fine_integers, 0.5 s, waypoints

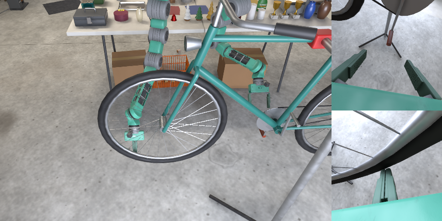R 581 -408 476, 65 0 -76, -1 -100 -1, 0. L 370 364 624, 70 0 -72, 0 -100 0, 104. Base. Camera 1510 -285 1700, -73 4 -69, 6 100 0
58111,-40824,47590,-29443,179,-10921,0,36998,36429,62421,-29111,-10,-11788,10400,0,0,0

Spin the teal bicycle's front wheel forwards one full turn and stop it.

58649,-31840,44590,-29305,135,-11295,0,37380,36505,62445,-29095,-6,-11821,10400,3,39,0
